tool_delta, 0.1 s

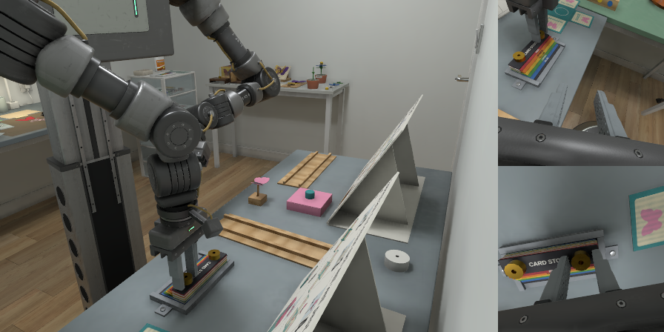R -131 437 565, 0 100 -1, -45 -1 -89, 31. L -189 356 791, -25 57 -78, -95 0 30, 38. Base. Camera 487, -1 37 93, 100 3 0

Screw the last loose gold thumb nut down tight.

R500500500500500447500 L500500500500500500500 B500500500
